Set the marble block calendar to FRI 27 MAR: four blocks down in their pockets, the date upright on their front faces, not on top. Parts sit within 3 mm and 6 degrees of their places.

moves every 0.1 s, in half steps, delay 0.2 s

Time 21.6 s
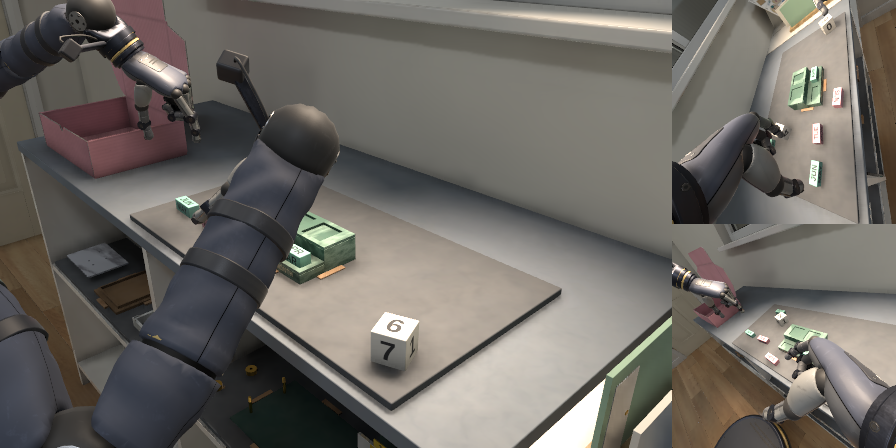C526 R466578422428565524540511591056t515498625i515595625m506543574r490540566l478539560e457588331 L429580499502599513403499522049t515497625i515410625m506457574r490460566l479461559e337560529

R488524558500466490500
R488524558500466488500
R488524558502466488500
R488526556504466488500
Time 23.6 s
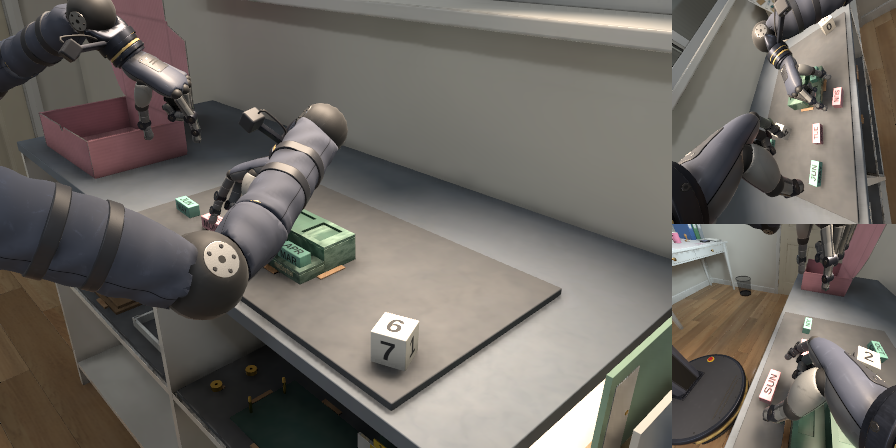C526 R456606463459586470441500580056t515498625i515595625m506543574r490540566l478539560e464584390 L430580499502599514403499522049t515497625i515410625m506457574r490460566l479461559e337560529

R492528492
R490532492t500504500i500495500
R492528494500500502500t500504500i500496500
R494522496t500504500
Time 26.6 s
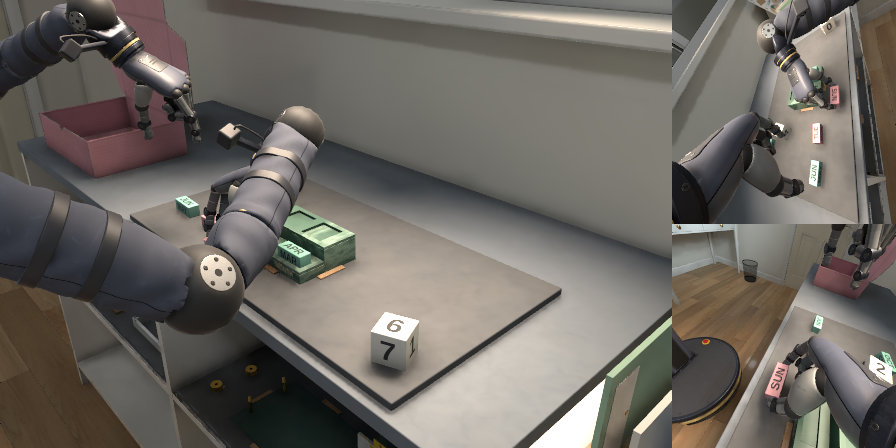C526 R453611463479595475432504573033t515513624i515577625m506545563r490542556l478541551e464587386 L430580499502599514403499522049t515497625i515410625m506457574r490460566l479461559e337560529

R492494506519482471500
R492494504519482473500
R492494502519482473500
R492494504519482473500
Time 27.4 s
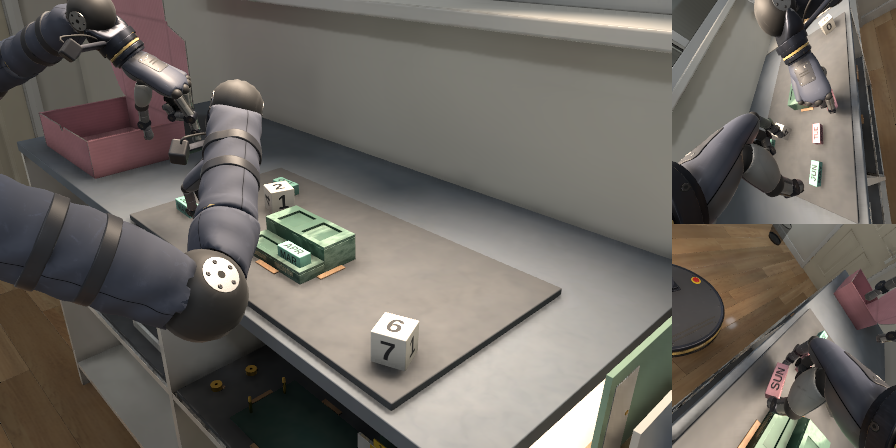C526 R452609466521598501419517556033t515513624i515577625m506545563r490543556l478541551e465586382 L430580499502599514403499522049t515497625i515410625m506457574r490460566l479461559e337560529

R494502494521474481500
R494504494520472485500
R496504492518472486500
R498506492518470490500
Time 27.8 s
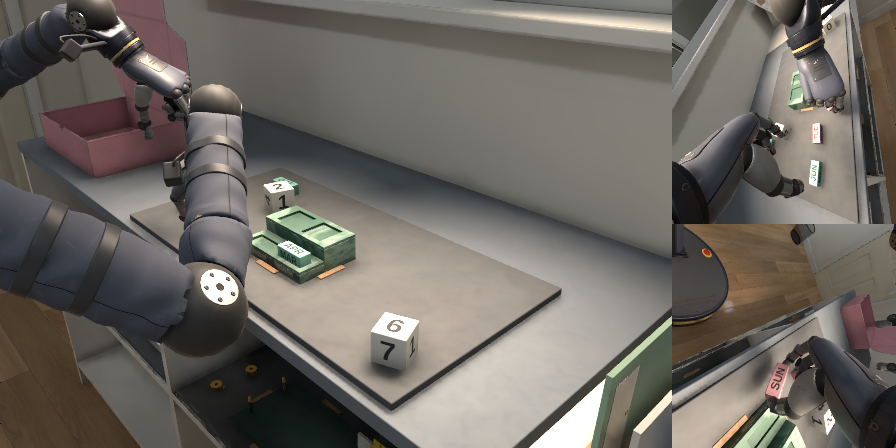C526 R451609466535591523412523541033t515513624i515577625m506545563r490543556l478541551e466588375 L430580499502599514403499522049t515497625i515410625m506457574r490460566l479461559e337560529

R500506490518468492500
R500508490518466494500
R500508488518466498500
R502510488516466500500
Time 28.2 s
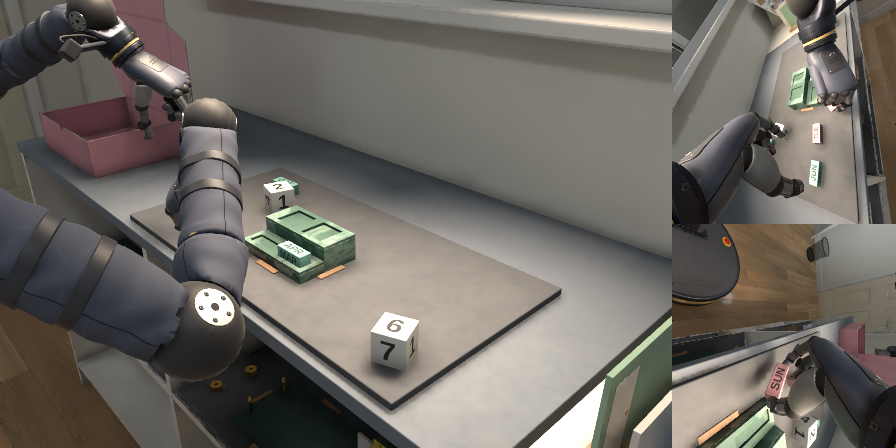C526 R451610465533584543406525523033t515513624i515577625m506545563r490543556l478541551e465589368 L430580499502599514403499522049t515497625i515410625m506457574r490460566l479461559e337560529

R504508490514464502500
R504508490514464506500
R506508490514466508500
R506508488512466510500
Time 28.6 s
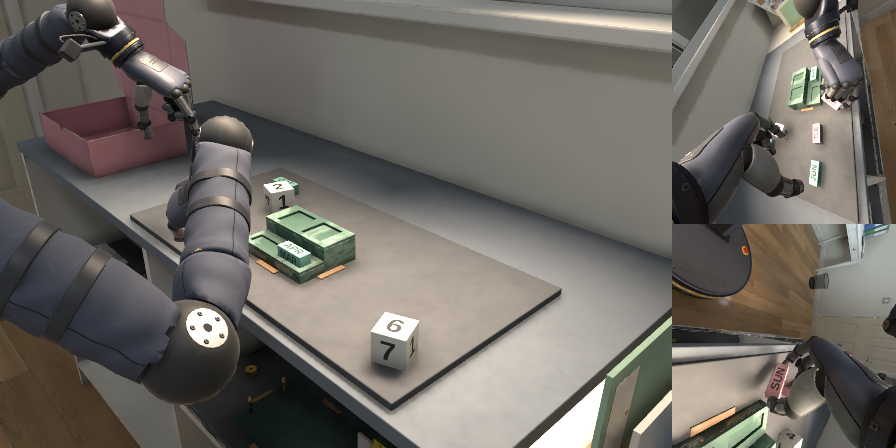C526 R451611463519578560403523501033t515513624i515577625m506545563r490543556l478541551e465590363 L430580499502599514403499522049t515497625i515410625m506457574r490460566l479461559e337560529

R508508488512464510500
R508508490512466512500
R508508492512466514500
R510506492510466514500
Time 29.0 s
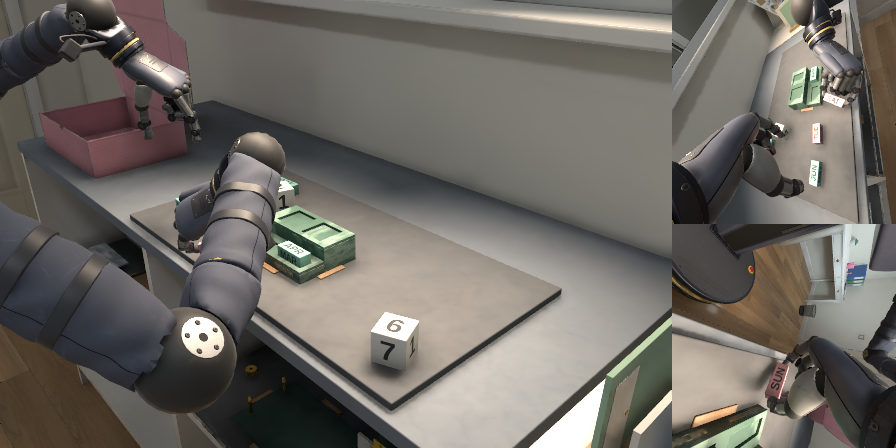C526 R451613461496573569404516478033t515513624i515577625m506545563r490543556l478541551e464590362 L430580499502599514403499522049t515497625i515410625m506457574r490460566l479461559e337560529

R510504492510466516500
R510504492510468516500
R510504494510470516500
R508504496508474514500
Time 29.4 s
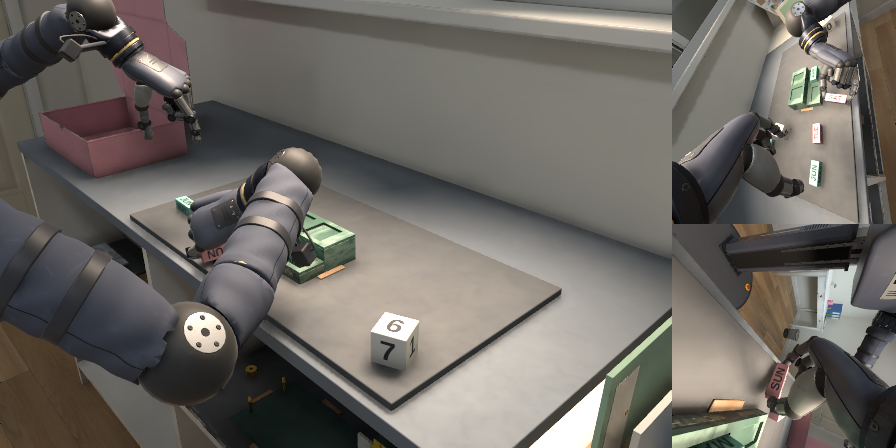C526 R452614459474566570410509458033t515513624i515577625m506545563r490543556l478541551e464591365 L430580499502599514403499522049t515497625i515410625m506457574r490460566l479461559e337560529

R506504498506480512500
R506502498506484510500
R506502498506484510500
R504502498504488508500
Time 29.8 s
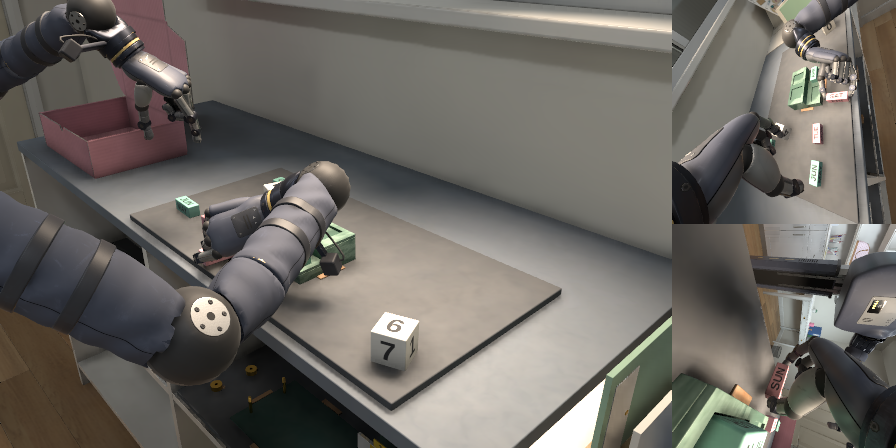C526 R453614458452557567420502441033t515513624i515577625m506545563r490543556l478541551e464590373 L430580499502599514403499522049t515497625i515410625m506457574r490460566l479461559e337560529

R502502498502490506500
R502506498
R500510500
R500510500500500500500
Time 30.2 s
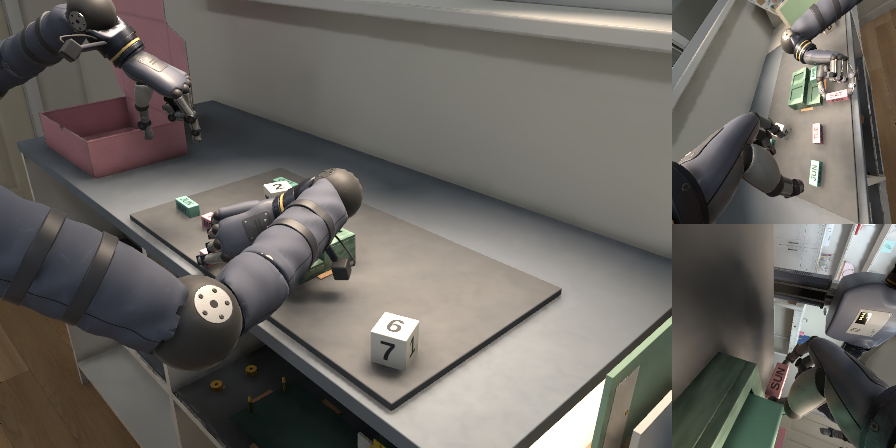C526 R454615458444552564425499434033t515513624i515577625m506545563r490543556l478541551e464590376 L430580499502599514403499522049t515497625i515410625m506457574r490460566l479461559e337560529

hold
hold
R500500502t501517498i502483497 L502500496502510498500
R500498502t500506500i501494500 L504500490504520496500t500494500i500506500m500500499
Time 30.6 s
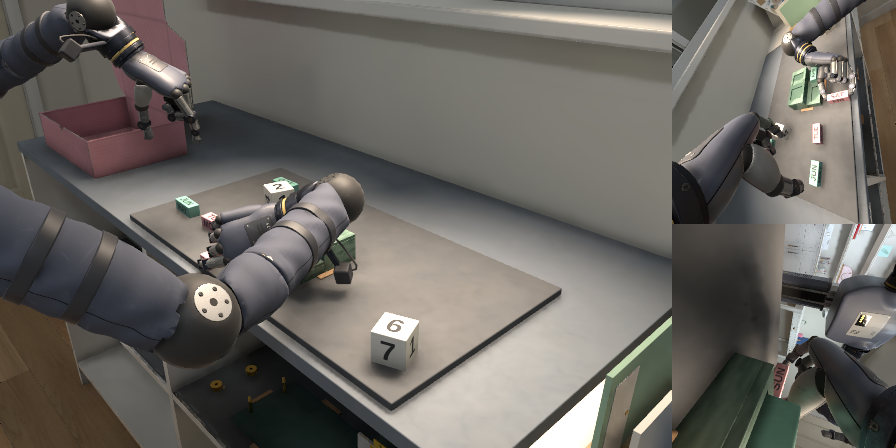C526 R454616458443552564425499434033t515513624i515578625m506545563r490543556l478541551e464590377 L430580499502599514403499522049t515497625i515410625m506457574r490460566l479461559e337560529

Rt500499500i500501500 L508502484506528494500t500498500i500501500m500499500
R502498502t500498500i500502500 L511504478506532494500t500492500i501508500m500500499r500499499l500500499
Rt500497500i500503500 L515506472506534492500t500502500i500498500m500500501r500499500l501500500
R502496500t500496500i500503500 L517508468506536490500i500497500
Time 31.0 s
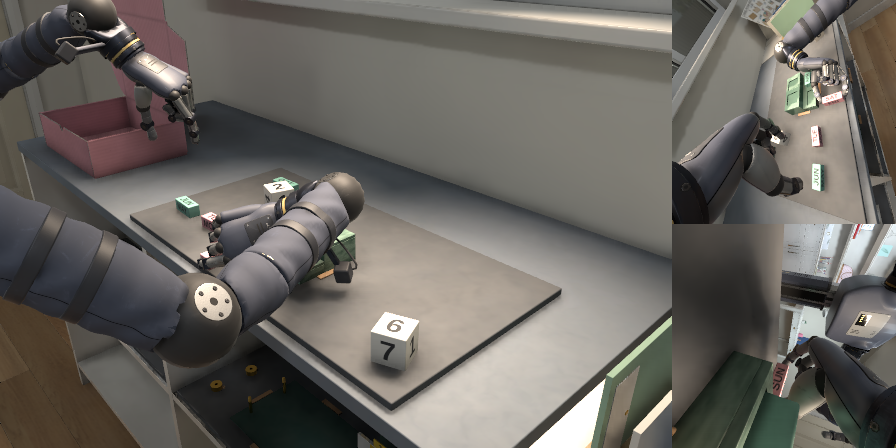C526 R454616458443552563425499434035t514511624i515579625m506545563r490543556l478541551e464590377 L431580497507599516406501535044t515494625i515413625m506456574r490460566l479461559e338561528

R502494496i500504500m500499505r500498504l500499502 L517510468508536490500r500500501l500500501
R504492492m500498507r500499503l500498505 L515512470508536490500
R506484486t501500500m500498507r500498506l500499504 L515512468506536488500
R510472484500502500500t500501500m500500506r500499504 L515514468506536488500
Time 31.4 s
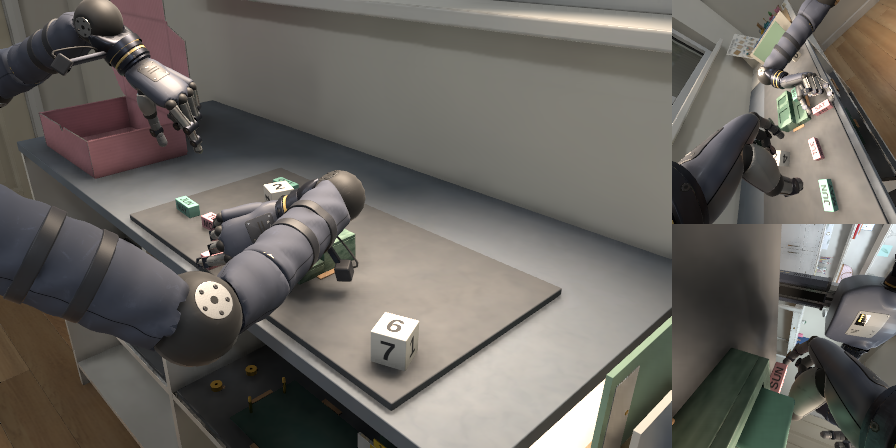C526 R455615458443552564425499434041t514508624i515583625m506544564r490543557l478541552e464590377 L434581491517597518419503558047t515496625i515411625m506456575r490459566l479461559e340563527

R513464480498508498500m500501504r500500504l501500502 L517514470506534488500
R515456474494516496500t500501500m500501503r500500502 L517516470506534488500
R519446463490522492500r500500502l500500502e518478438 L515518470506536490500
R521436453488526492500r500500502l500500502 L513518472506536490500
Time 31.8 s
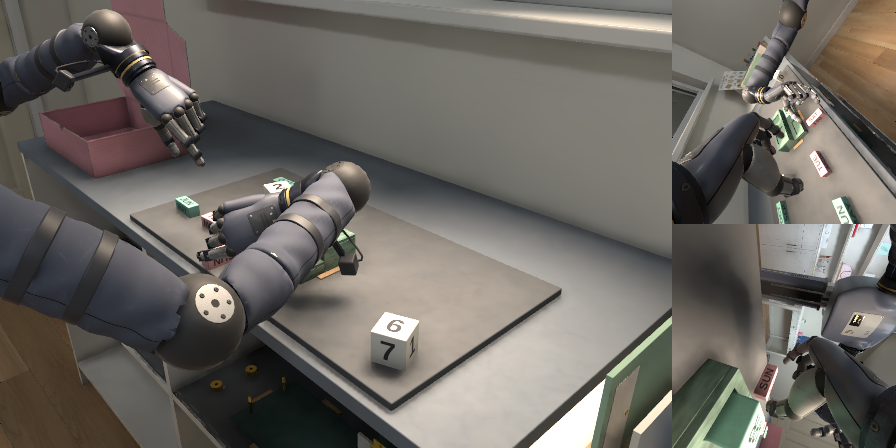C526 R457609454446554565422499437041t515508624i515584625m506543573r490541563l478540557e466588371 L439585483531593517440506579047t515496625i515411625m506456575r490460566l479461560e344567525

R521432447486530492500r500500502 L513520474506536490500
R518434444486530494500r500499501 L513520474506536490500
R518434444486530494500r500499501 L513520476504536490500
R518436444486528496500l501499501 L511520478504536492500
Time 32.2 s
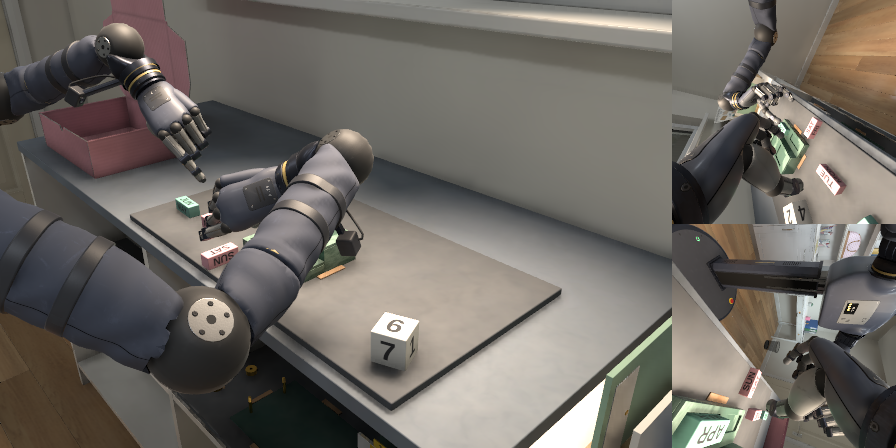C526 R462596444464563569411500454041t515508624i515585625m506544574r490541566l478540559e469582355 L442589477542590511463505593047t515496625i515411625m506456575r490460566l479461560e347571523

R515446452486526498500 L511520480504536492500
R513456464486524498500 L511518480504536494500
R509470476490518498500 L510518482504538494500
R506480486496510498500 L508518484504538494500
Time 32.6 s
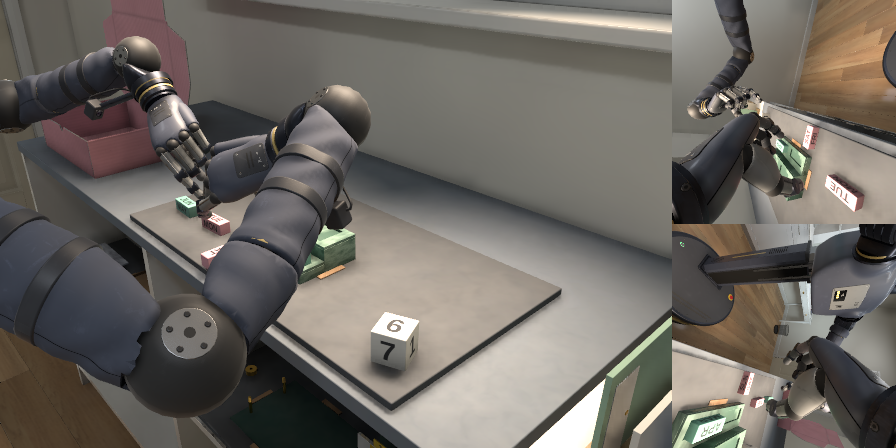C526 R466584433481571568404499474041t515508624i515585625m506544574r490540566l479539560e471575343 L445593472549587502490504599047t515496625i515411625m506456575r490460566l479461560e352573520

R504490494498504500500 L508520486502536496500
L508520486500536496500
L506520488500538496500
L506518488502538496500
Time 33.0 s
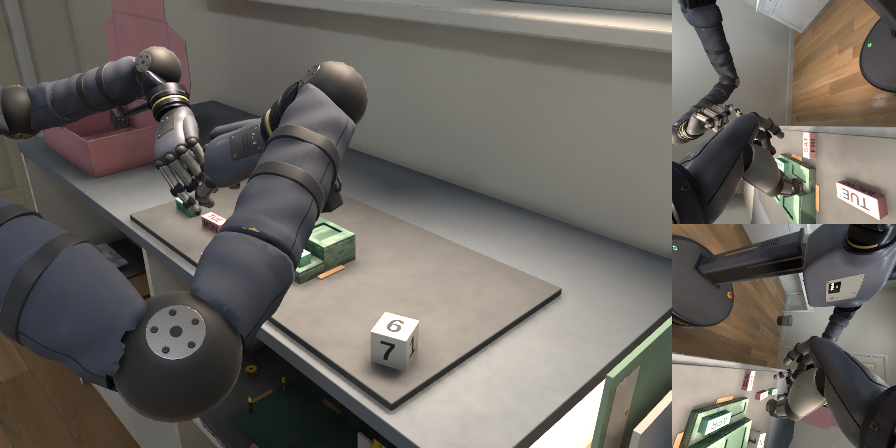C526 R468580430487574566402500481041t515508624i515585625m506544574r490540566l479539560e471573341 L447596469551585491514502599047t515496625i515411625m506456575r490460566l479461560e357575517

L506518488502538496500e534494483
Re502494496 L506520490500538496500e534492483
L506522492498536498500
L506520492498536498500
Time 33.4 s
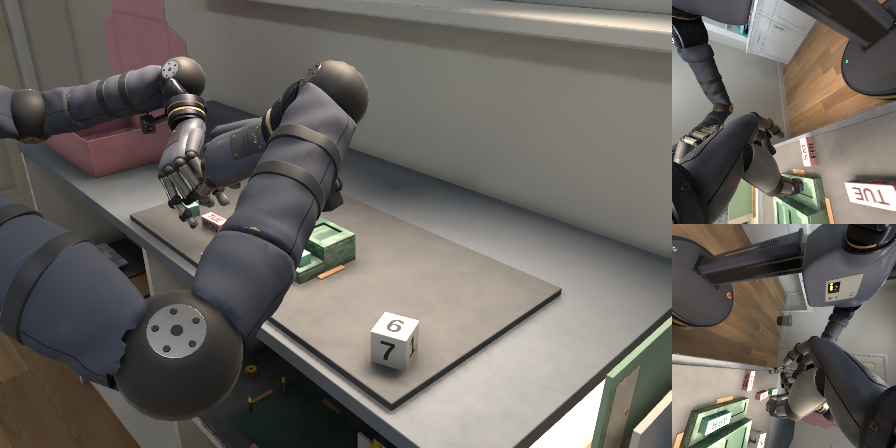C526 R468580430486574566402499480041t515508624i515585625m506544574r490540566l479539560e471572341 L449601465549584475545500589047t515496625i515411625m506456575r490460566l479461560e366575513

L504518494498538498500
L504516496498536498500
L502514498498526498500
L502510500500516500500
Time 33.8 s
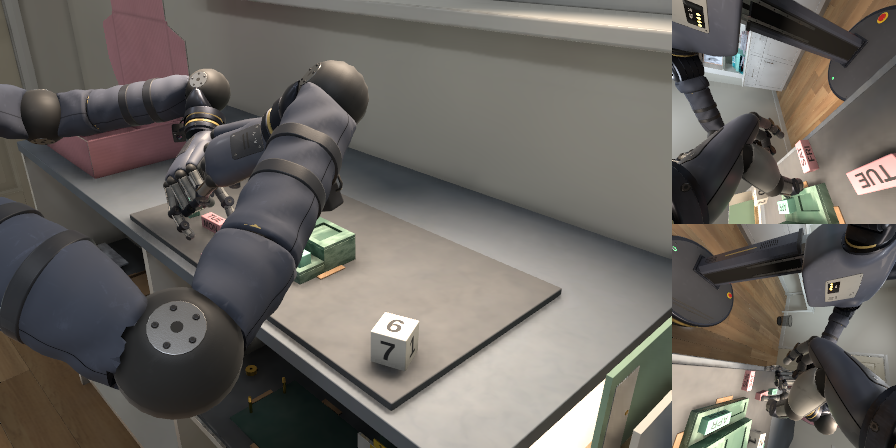C526 R468580430486574566402499480041t515508624i515585625m506544574r490540566l479539560e471572341 L449605463541582461568501574047t515496625i515411625m506456575r490460566l479461560e374574507

hold
hold
hold
L502512496t500499500i500502500m500500499
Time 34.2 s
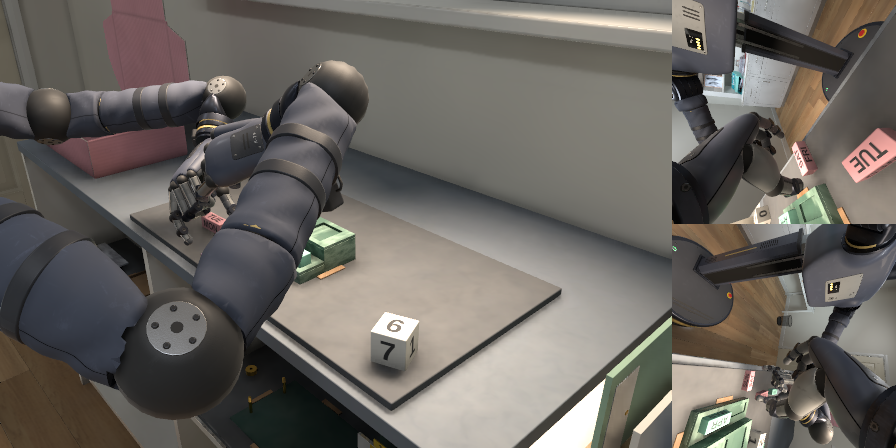C526 R468580430486574566402499480041t515508624i515585625m506544574r490540566l479539560e471572341 L450607463537582456575501566047t515496625i515411625m506456575r490460566l479461560e376573505

L504526492500500498500t500492500i500509500m500500498r500500498l500500499
L506532490t500499500i500502500m500500499r499500500
L506530492t500490500i501509500m500500499r500500499l500500499
L504522494t500502500i500497500m500500501r500500501l501500501
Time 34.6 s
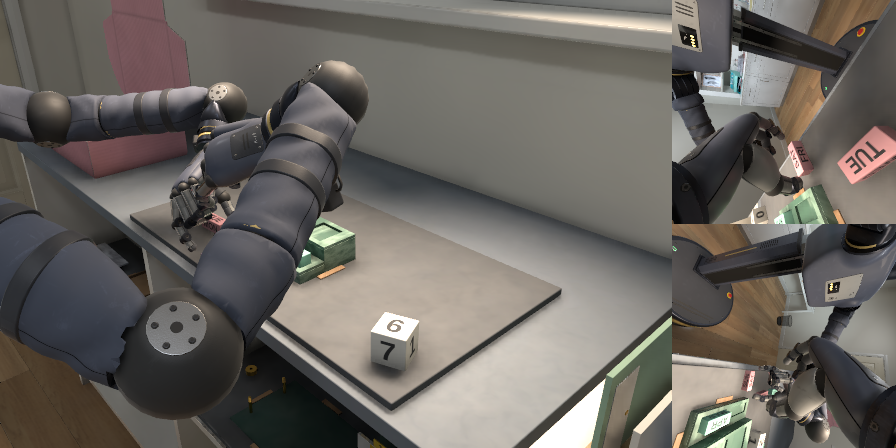C526 R468580430486574566402499480041t515508624i515585625m506544574r490540566l479539560e471572341 L450610462538582457575500566041t515492625i515416626m506456573r490460565l478461559e376574504

L502514496502500500500
hold
hold
hold
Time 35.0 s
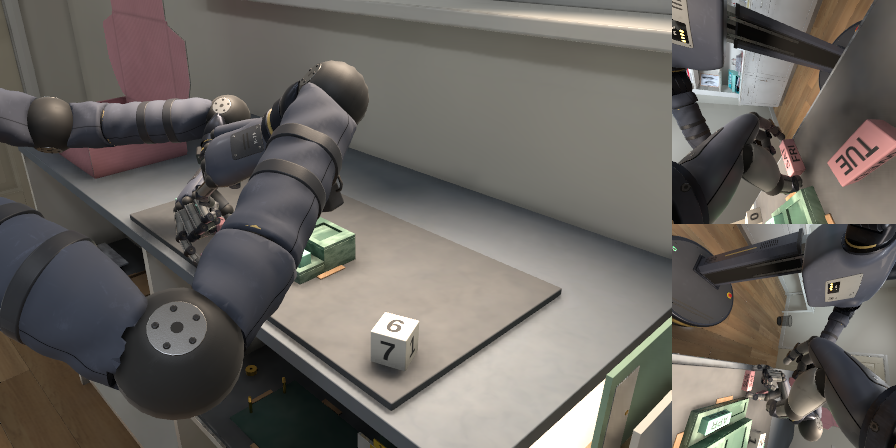C526 R468580430486574566402499480041t515508624i515585625m506544574r490540566l479539560e471572341 L451615461538582457575500566043t515493625i515414626m506456574r490460566l479461560e377576502

L500502500t500497500i500503500
L502504498t500489500i500511500
L502504498i500511500
Lt500490500i500506500
Lt500498499l500500499
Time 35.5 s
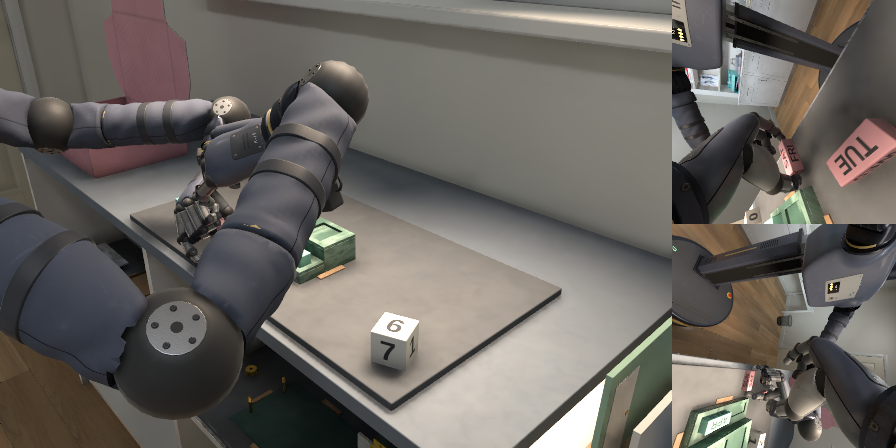C526 R468580430486574566402499480041t515508624i515585625m506544574r490540566l479539560e471572341 L452615461538582457575500566034t515488625i515420626m506456574r490460566l479461560e377576502

Lt501490498i502513498m500500497r500500497l500500498
Lt501482497i502521496l500500497
Lt501480497i502521496m500500497r500500497
Lt501476496i502523495m500500497r500500497l501500497
Lm500500497r500500497
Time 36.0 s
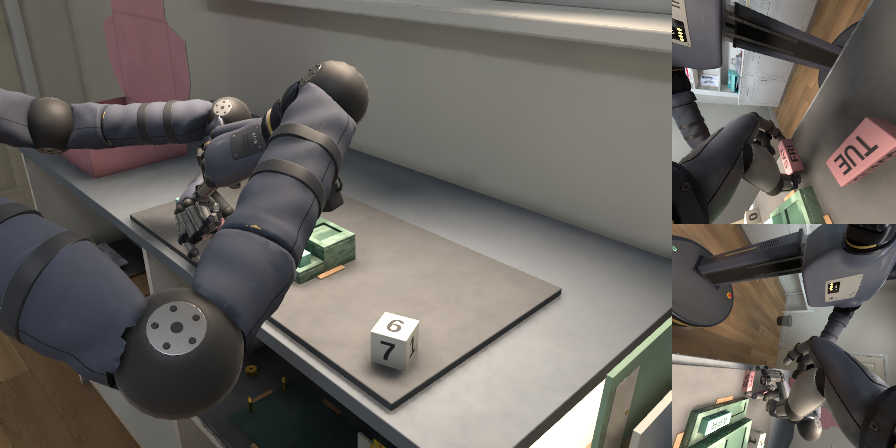C526 R468580430486574566402499480041t515508624i515585625m506544574r490540566l479539560e471572341 L452615461538582457575500566033t515487624i515422625m506456572r490460564l479461557e377576502

L498498500m500500497r500500497l501499498
L498488500m500500497r500500497l500500498
L500478500
L500478500500492500500m500500497r500499497l500500498
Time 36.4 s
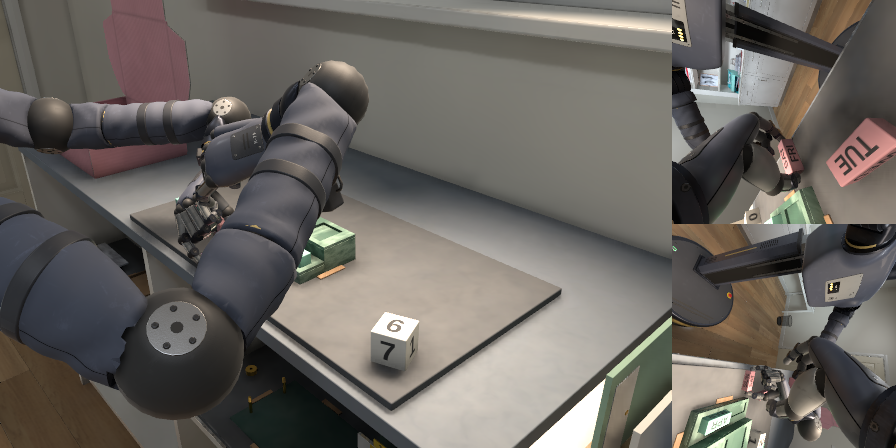C526 R468580430486574566402499480041t515508624i515585625m506544574r490540566l479539560e471572341 L451615461538582457575500566033t515487624i515422625m506456568r490460560l479460555e377576502

L502484500500480502500e486496518
L504486500502472504500
L506484500502468506500m500499498r499499499l500499499
L510486500502464506500
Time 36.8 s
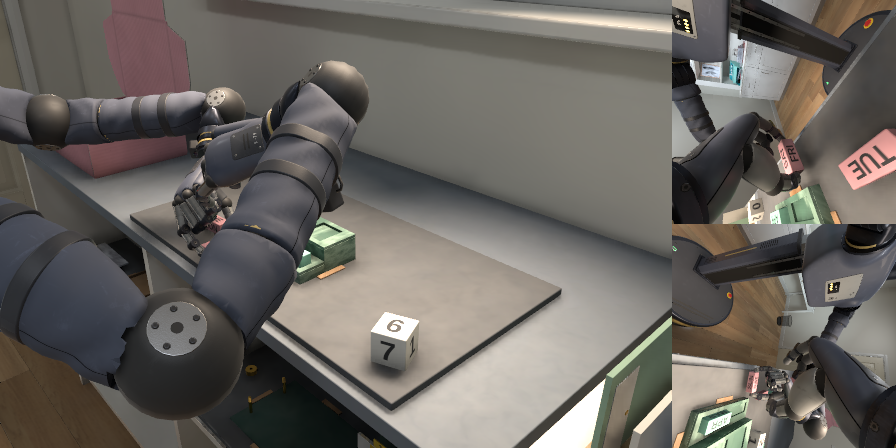C526 R468580430486574566402499480041t515508624i515585625m506544574r490540566l479539560e471572341 L452611461542583463566500575033t515487624i515422625m506456564r491459557l479460552e375575505

L512486500500464506500
L514488500500464504500r500498499l500499499
L514490500500464504500
L514490502500464506500
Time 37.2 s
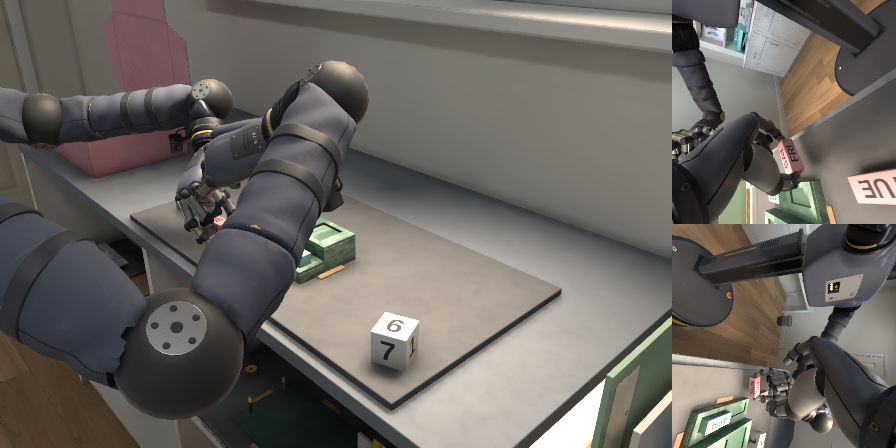C526 R468580430486574566402499480041t515508624i515585625m506544574r490540566l479539560e471572341 L454608461545585473547502588033t515487624i515422625m506455563r490458556l478459551e372576507

L516490502500466506500
L518490502500466504500
L518492500500464504500
L516494502498464504500e492494510
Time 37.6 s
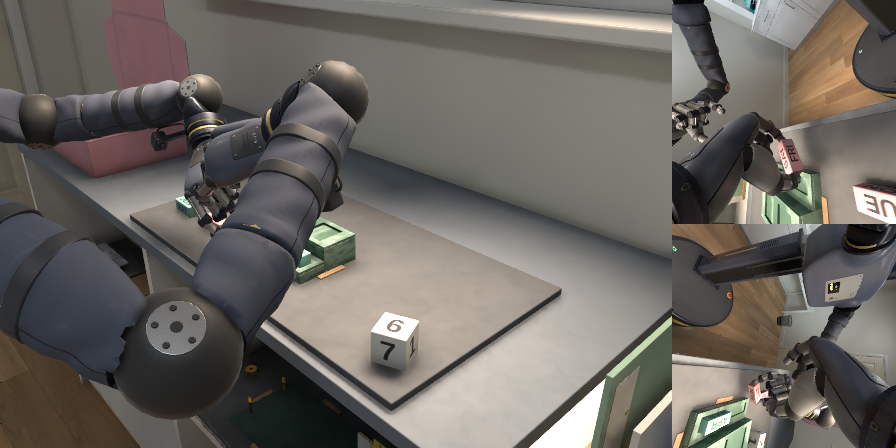C526 R468580430486574566402499480041t515508624i515585625m506544574r490540566l479539560e471572341 L458606462547587486522504597033t515487624i515422625m506455563r490457556l478459551e369576509

L516494502498464504500
L518494502498464504500
L518496500498466506500
L518496500496466506500
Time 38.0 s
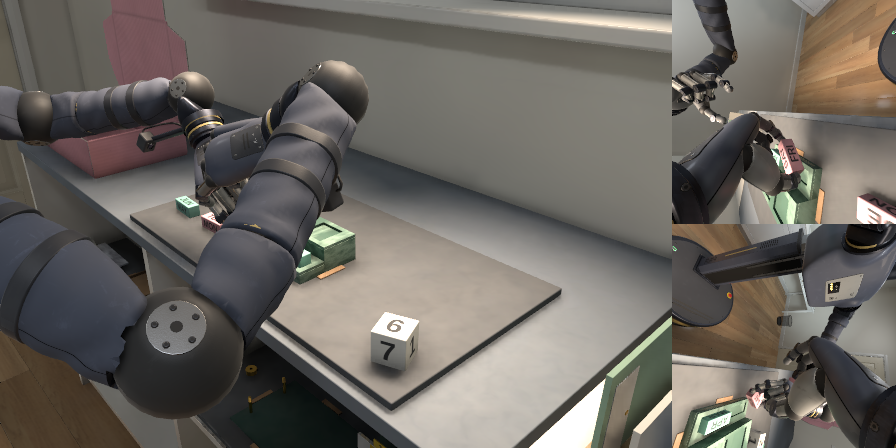C526 R468580430486574566402499480041t515508624i515585625m506544574r490540566l479539560e471572341 L462605463546589499492505600033t515487624i515422625m506455563r490457556l478459551e368575511

L520496503496464504500
L518498502498464502500
L518500502498466504500
L518504502496466504500
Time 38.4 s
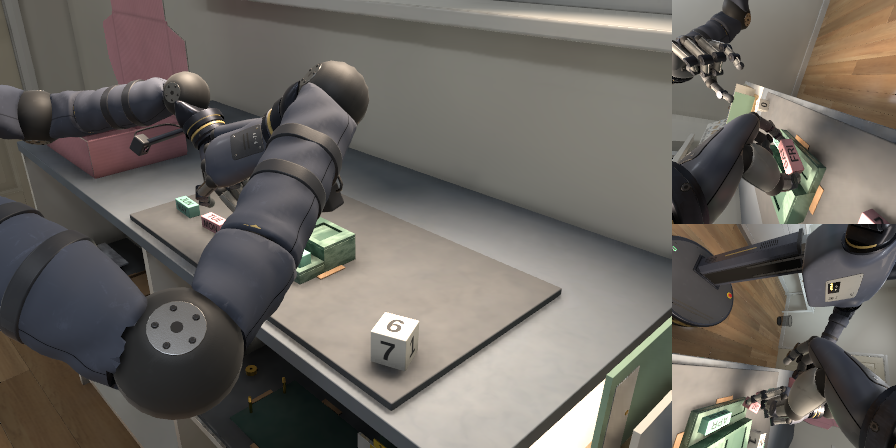C526 R468580430486574566402499480041t515508624i515585625m506544574r490540566l479539560e471572341 L466604464542591508466507594033t515487624i515422625m506455563r490457556l478459551e368575511

L518506502496464502500
L512508500496466502500
L508508500496470502500
L504508500498478502500
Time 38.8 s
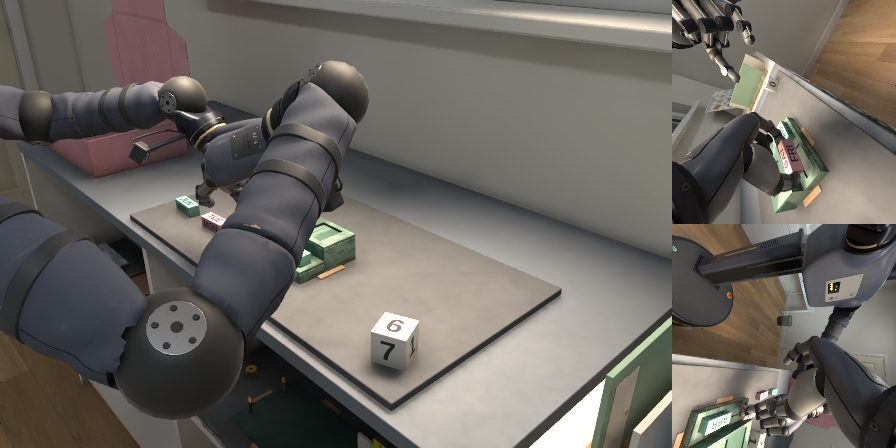C526 R468580430486574566402499480041t515508624i515585625m506544574r490540566l479539560e471572341 L470606465536592516443508582033t515487624i515422625m506455563r490457556l478459551e369575510

L500506500498488502500
hold
L500500500500498500500
hold
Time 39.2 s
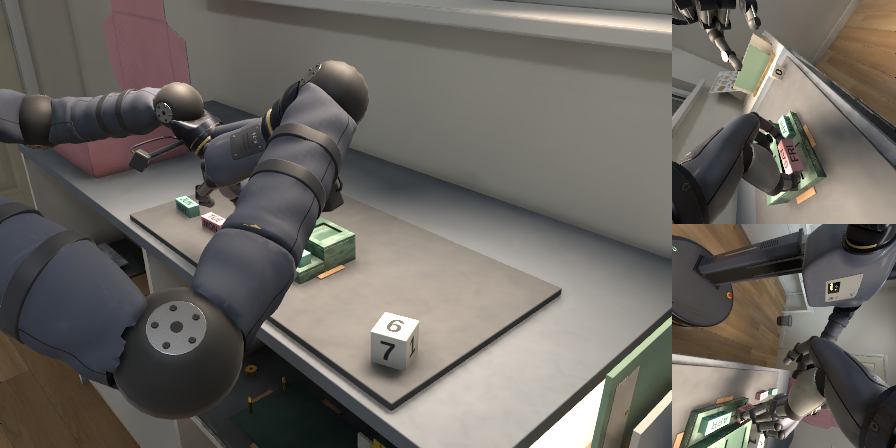C526 R468580430486574566402499480041t515508624i515585625m506544574r490540566l479539560e471572341 L470607465533593518435509575033t515487624i515422625m506455563r490457556l478459551e369576509

hold
L500508500
L500514502
L500514502
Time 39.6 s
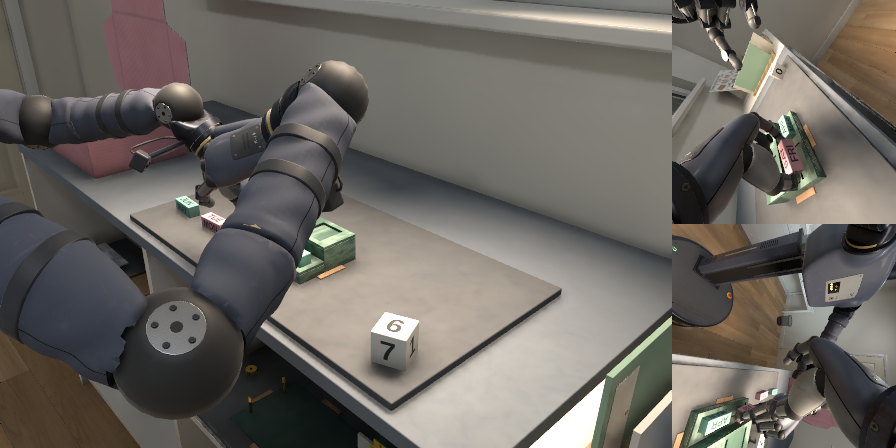C526 R468580430486574566402499480041t515508624i515585625m506544574r490540566l479539560e471572341 L470607465533593518434509575033t515487624i515422625m506455563r490457556l478459551e369577509

L500508502
L502504502
L504500506
L504498506
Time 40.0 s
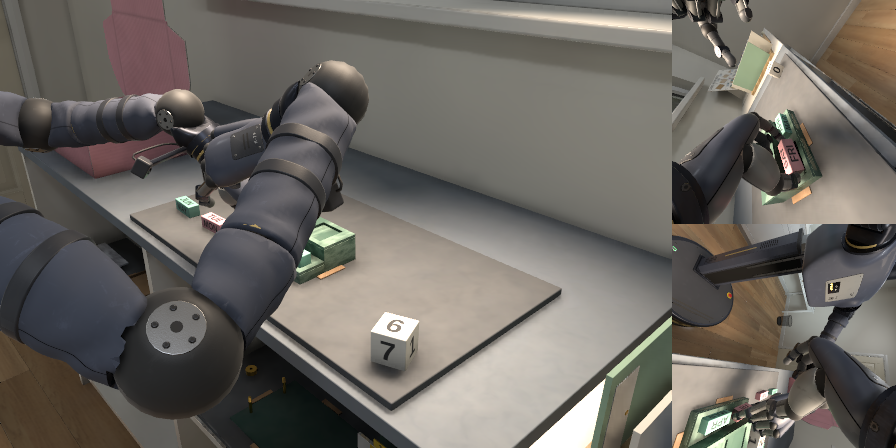C526 R468580430486574566402499480041t515508624i515585625m506544574r490540566l479539560e471572341 L470610465533593518434509575033t515487624i515422625m506455563r490457556l478459551e369578508

L502498506502500500500
L498500508504500498500
L496502506506500496500e494494508
L494506502514500492500
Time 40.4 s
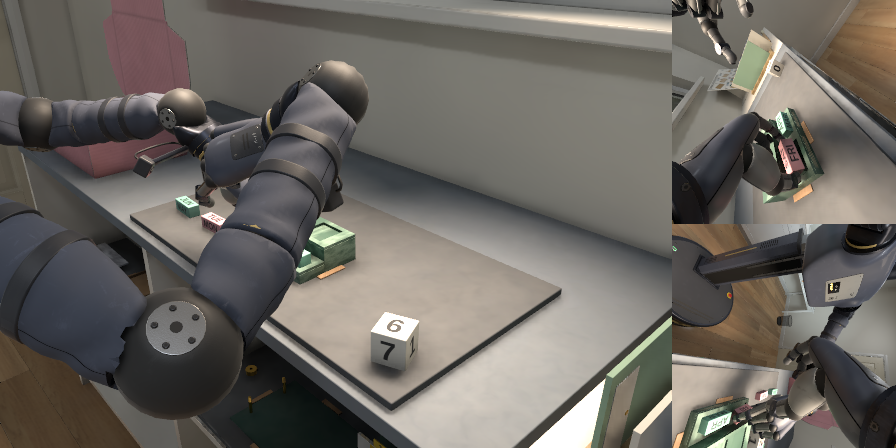C526 R468580430486574566402499480041t515508624i515585625m506544574r490540566l479539560e471572341 L471609467533592519434508575033t516487624i515422625m506455563r490457556l478459551e369577509

L494510496524500489500t499477496
L494512494526500487500
L496512494524500487500
L498510496514500492500
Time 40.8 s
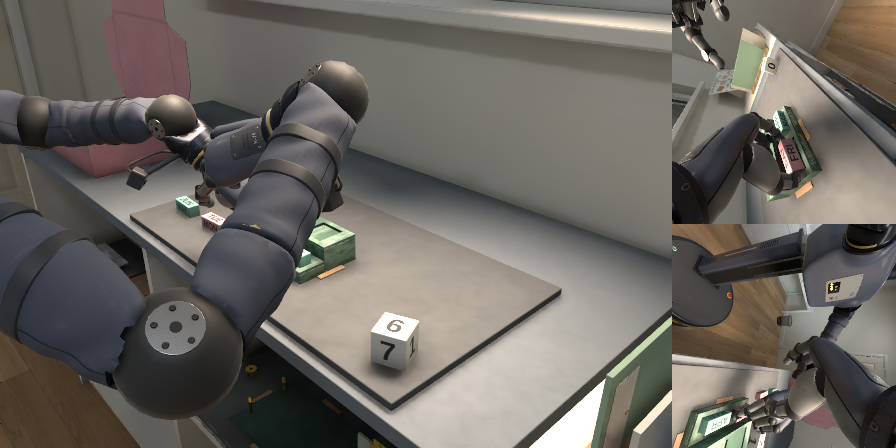C526 R468580430486574566402499480041t515508624i515585625m506544574r490540566l479539560e471572341 L470610466540586532435502576033t516486624i515422625m506455563r490457556l478459551e368578509

L498506496
R500500500 L500504498
hold
hold
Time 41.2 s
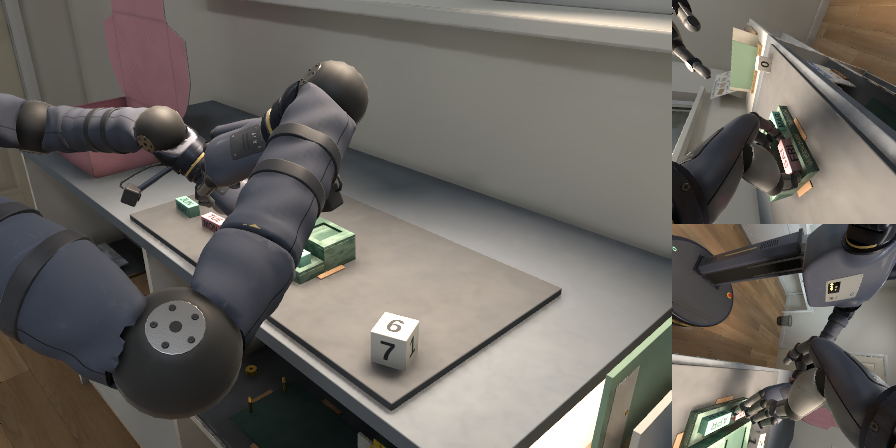C526 R468580430486574566402499480041t515508624i515585625m506544574r490540566l479539560e471572341 L469611465543582537435500576033t515487624i515422625m506455563r490457556l478459551e368579508

R512500490498508500500t500495500i500505500 Lt500489499i501512499
R525500481496514500500 L500500500t501500500i500501500
R539502465496520500500i500504500 Lt500501500i500499500
R551506453496524500500t500499500 Lt500502500i500497500
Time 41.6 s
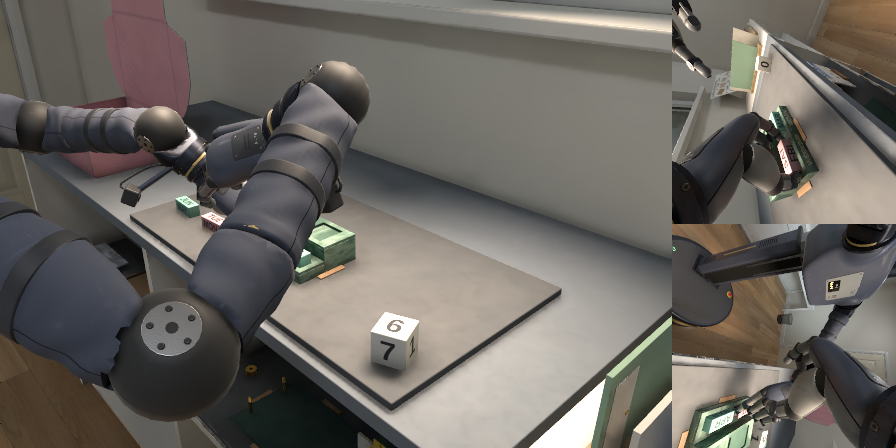C526 R470580428490575565401499485046t515505624i515588625m506544574r490540566l479539560e470571338 L469611465543582537435500576034t515488624i514421625m506455563r490457556l478459551e368579508

R562510444496526500500 L500498500t500503500i500497500
R570514438494526500500 L500496500t500504500i500495500m500501503r500501502l500501501
R574518434494526500500 L500492498t500502500i501495500m500500506r500504504l501502505
R572522434494526500500 L498490496i501497500m500500506r500501505l500501504
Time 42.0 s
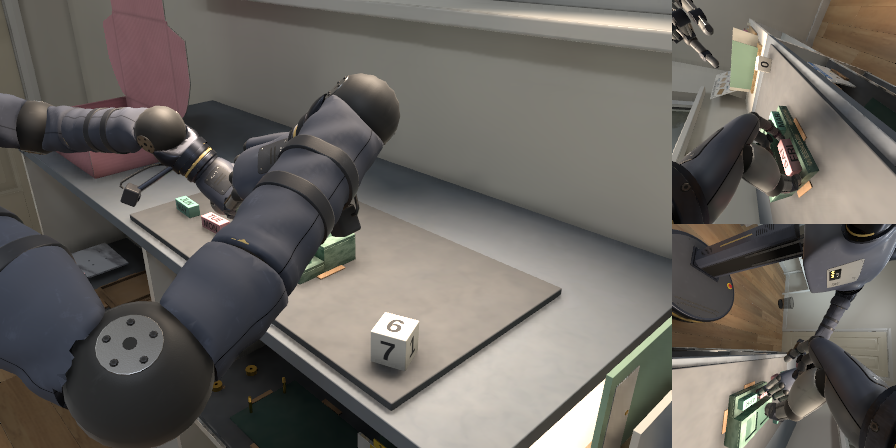C526 R482581419500577564400499501048t515504624i515590625m506544574r490540566l479539560e468568330 L469611465543582537435500576039t515490624i514418625m506455563r490457556l478459551e368579509

R570528436494526500500e483472460 L494480492m500500506r500501503l500501503
R572532438494526500500e487474468 L490468492500498500500m500501505r500499504l500500503
R572538442494526500500 L486458496498492504500m500501504
R567546448494526500500 L482454504492486510500i500501500r500500503l500500503
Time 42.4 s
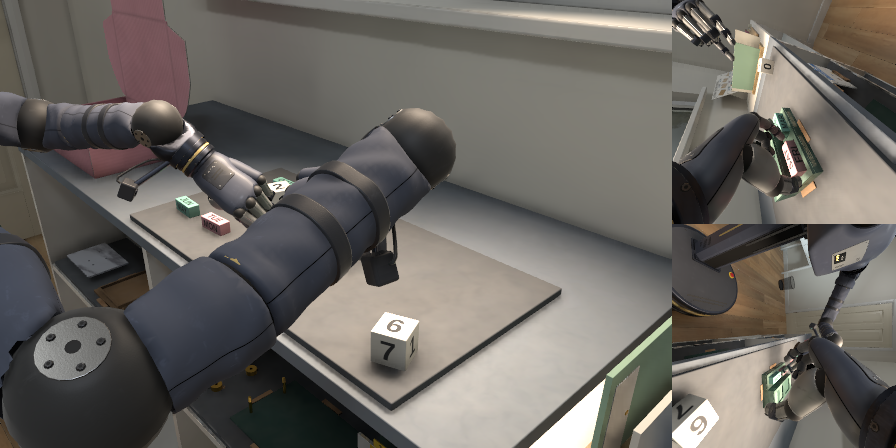C526 R500588403513579559403499523048t515504624i515590625m506544574r490540566l479539560e464561319 L468607464543582537435500576041t515492624i515414625m506456572r490459562l478461556e368577509

R553550463494524500500 L470446517488482514500m500500501r500500502l501500502
R537548481496522500500 L459440531486478516500
R520538497496516500500 L453444543484474516500r500501501l501500501
R510526502498510500500 L451450551482474514500r500501501
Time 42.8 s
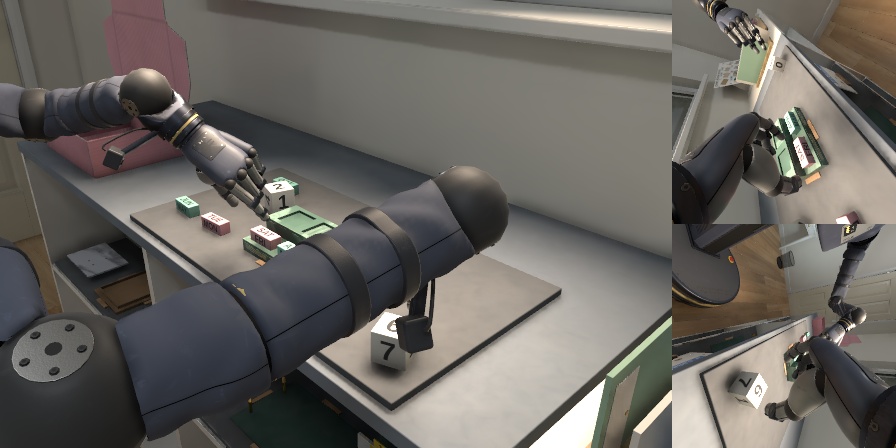C526 R512598395523582553408499540048t515504624i515590625m506544574r490540566l479539560e462561317 L462596467531588535426499567041t515492624i515415625m506457574r490459565l479461559e368572512

R504514504 L448452555482474514500
L451454553480476513500
L459458545482476512500
L467464533484478510500
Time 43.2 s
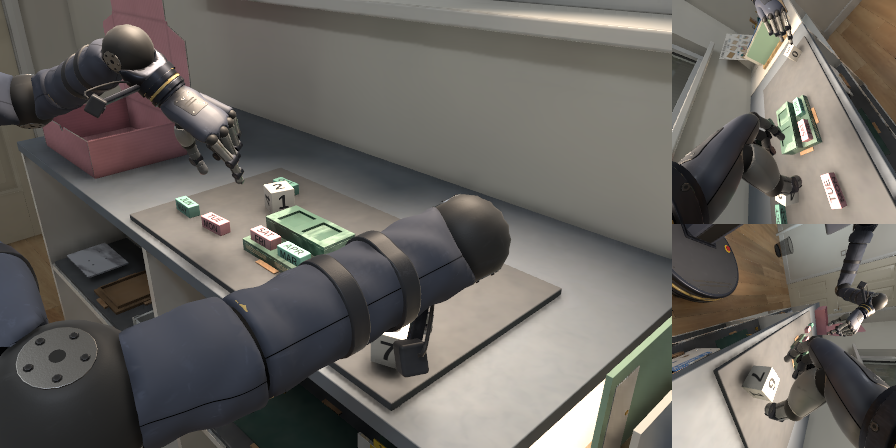C526 R514602395525582552410500544048t515504624i515590625m506544574r490540566l479539560e462563317 L450586478516595526414500551041t515492624i515415625m506457574r490460566l479461560e361568518

L477474521488484508500
L486484514492492506500
L494492508
hold
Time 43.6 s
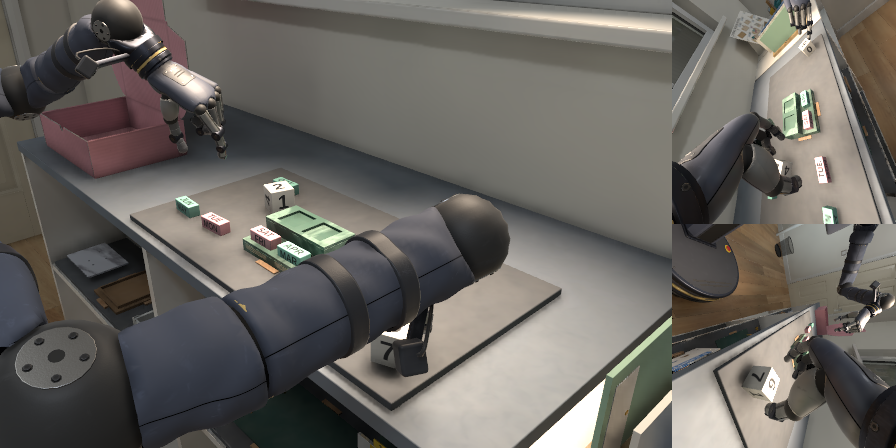C526 R514602395525582552410500544048t515504624i515590625m506544574r490540566l479539560e462563317 L445580482509598519409500541041t515492624i515415625m506457574r490460566l479461560e357566521

L500500500
hold
R500502500t500504500i500496500
R502512504i500495500
R504524508t500504500i500495500
R504530510500502500500t500504500i500495500
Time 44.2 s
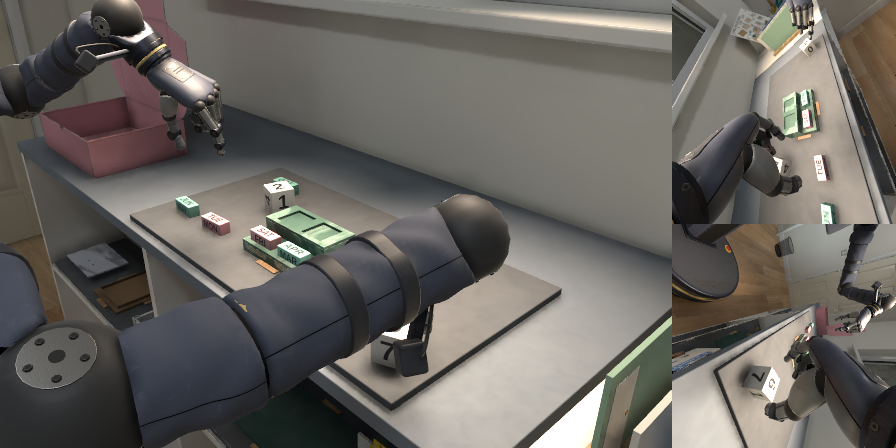C526 R514602395525582552410500544045t515506624i515587625m506544574r490540566l479539560e462563318 L444580483508598518409500541041t515492624i515415625m506457574r490460566l479461560e357566521

R506528510t500504500
R504522508t500504500
R502512506t500504500i500495500r500500499l500500499
R500506502t500501500i500499500l500501500
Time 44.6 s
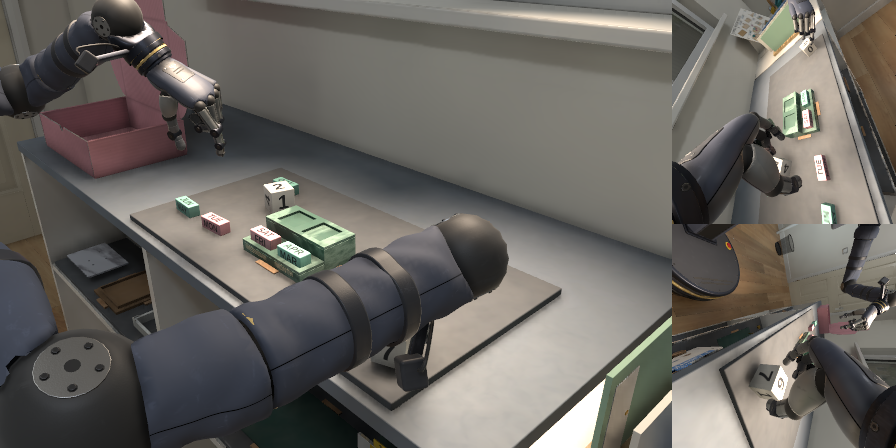C526 R515608397525582551410500545037t515510624i515582625m506544574r490540566l479539560e463567320 L444580483508598518409500541041t515492624i515415625m506457574r490460566l479461560e357566521

Ri500501500
hold
hold
R500502500t500504500i500496500r500500501l500499500
